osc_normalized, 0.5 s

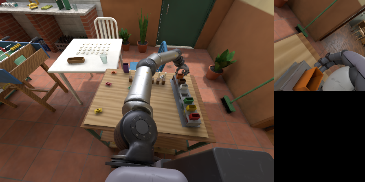R -228 -688 883, 1 -2 -100, -100 -7 -1, 49, tips 12 8 105, 20 69 106, 5 69 105, -8 36 47. Base. Head -85 52. Camera 55 -79 1422, 5 -61 -79, -100 -9 0

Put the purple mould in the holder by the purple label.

[0.555, -0.115, 0.184, -0.002, 0.011, 0.439, -0.01, -0.001, 0.058, 0.000, -0.006, -0.048, 0.000, 0.000, -0.020, 0.000, 0.000, -0.012, 0.056, 0.000, 0.000, 0.000, 0.000, 0.000]
